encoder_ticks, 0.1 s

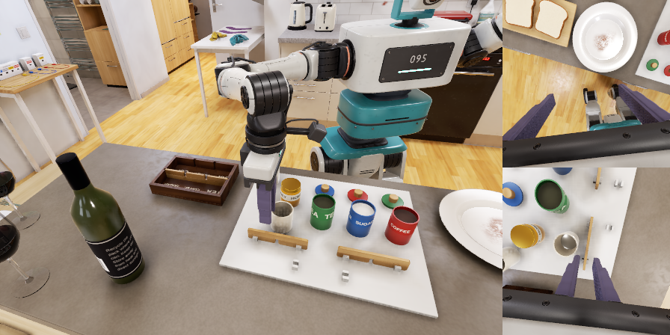R joints 98 69 -83 78 -90 104 -56, 471 -494 1024, 0 0 -100, 91 -42 0, 26. L joints 142 26 -113 86 -45 97 -127, 421 131 1204, 0 0 -100, 0 -100 0, 128. Torso joints 366. Base. Camera 866 -566 1445, -79 9 -60, 14 99 -5
3158,2828,1102,2935,1022,3233,1415,26,3665,2342,760,3028,1537,3152,606,128,366,0,0,2048

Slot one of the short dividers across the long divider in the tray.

3154,2834,1101,2934,1021,3229,1407,26,3665,2342,760,3028,1538,3152,606,128,366,0,0,2048
